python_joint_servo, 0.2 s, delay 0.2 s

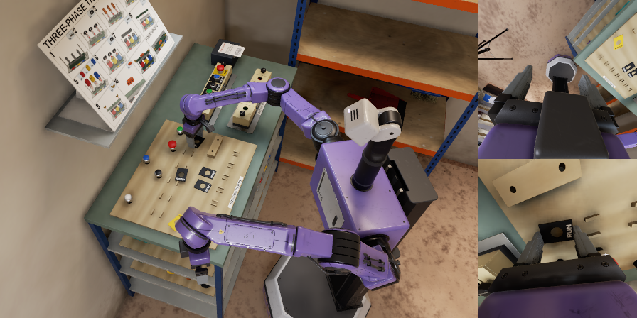R joints 70 73 110 82 -60 -111 81, 514 -499 26, 0 0 -100, 61 79 0, 59. L joints 148 5 24 61 19 -111 55, 565 161 320, 0 0 -100, 0 -100 0, 94. Torso joints 727. Base. Camera 569 610 1397, -13 -58 -81, -98 18 3
right.servo_j([1.226, 1.273, 1.927, 1.427, -1.046, -1.930, 1.420])
right.gripper.move(0.059)
left.servo_j([2.590, 0.088, 0.426, 1.070, 0.337, -1.933, 0.952])
left.gripper.move(0.094)
torso.move(0.727)
base.move(0.000, 0.000, 0.000)

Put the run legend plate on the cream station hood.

right.servo_j([1.313, 1.497, 1.955, 1.612, -0.869, -2.097, 1.035])
right.gripper.move(0.051)
left.servo_j([2.591, 0.088, 0.427, 1.072, 0.337, -1.932, 0.953])
